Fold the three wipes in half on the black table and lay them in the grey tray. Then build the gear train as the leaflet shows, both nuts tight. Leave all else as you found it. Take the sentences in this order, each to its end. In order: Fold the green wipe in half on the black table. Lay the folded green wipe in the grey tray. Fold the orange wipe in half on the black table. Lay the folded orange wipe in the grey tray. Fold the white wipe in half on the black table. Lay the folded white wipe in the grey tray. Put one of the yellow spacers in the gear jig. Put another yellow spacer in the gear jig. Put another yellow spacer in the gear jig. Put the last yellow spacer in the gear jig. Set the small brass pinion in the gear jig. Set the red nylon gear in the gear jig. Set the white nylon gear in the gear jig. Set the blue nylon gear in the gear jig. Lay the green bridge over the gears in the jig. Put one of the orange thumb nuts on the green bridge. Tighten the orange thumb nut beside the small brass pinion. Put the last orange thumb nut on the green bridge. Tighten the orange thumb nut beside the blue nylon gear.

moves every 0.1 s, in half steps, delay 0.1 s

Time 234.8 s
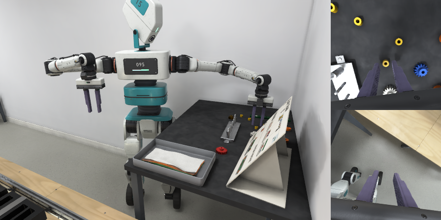C520 R407589498499600500400499509040e345536537 L634627519500600500588500452033e602552586

L500522500
L500518500
L500510500
hold
hold
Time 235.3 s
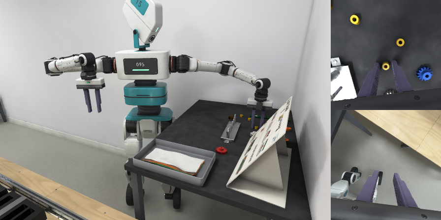C520 R407589498499600500400499509040e345536537 L634632519500600500588500453033e602552586

L500500500500500500468
hold
hold
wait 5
L500468500
L497438500
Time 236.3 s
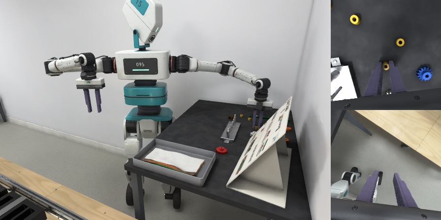C520 R407589498499600500400499509040e345536537 L634632519500600500588500453017e602552586

L490432497e499494506
L482440493e500500500
L471446484
L460450480
L452462476
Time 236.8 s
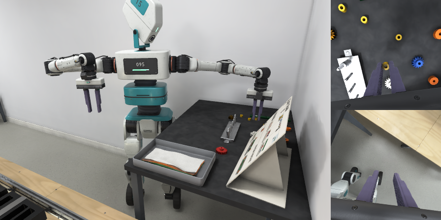C520 R407589498499600500400499509040e345536537 L630615517500600499588500453017e602551587

L448476474
L441488471e504502485
L433496470e504502482
L422500466e506496481
L415502463e507494472
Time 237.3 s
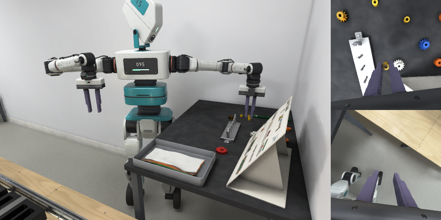C520 R407589498499600500400499509040e345536537 L615609510500600500588500453017e603550583

L415502463e506496465
L419502465
L431502471
L446502478
L465504484
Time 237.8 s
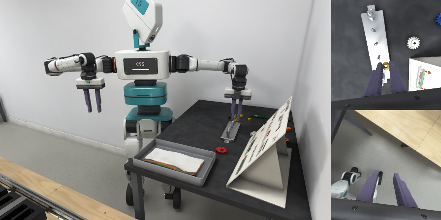C520 R407589498499600500400499509040e345536537 L593609501500600500588500453017e605548575

L476504488
L484506492
L491506494
L495504496
L499502498
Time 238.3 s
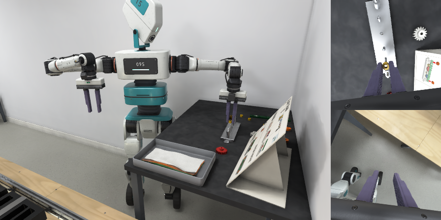C520 R407589498499600500400499509040e345536537 L587611498500600500588500453017e605546570

hold
hold
L500510500
L500520500
L503520500
